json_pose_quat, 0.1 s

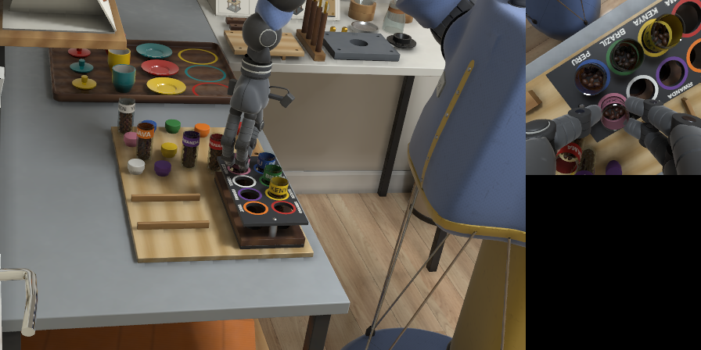R 586 122 103, 3 7 -100, 39 92 7, 28, tips 0 -26 176, 15 24 178, -15 24 178. Base. Camera 727 1701 960, -10 -86 -49, -99 4 13
{"arm": {"position": [0.586, 0.122, 0.103], "rotation": [0.007, 0.202, 0.979, 0.035], "gripper": 0.028, "thumb": [0.000, -0.026, 0.176], "index": [0.015, 0.024, 0.178], "middle": [-0.015, 0.024, 0.178]}, "base": [0.000, 0.000, 0.000]}

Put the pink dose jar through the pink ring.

{"arm": {"position": [0.586, 0.123, 0.108], "gripper": 0.033, "thumb": [0.000, -0.029, 0.176], "index": [0.015, 0.028, 0.178], "middle": [-0.015, 0.028, 0.178]}}
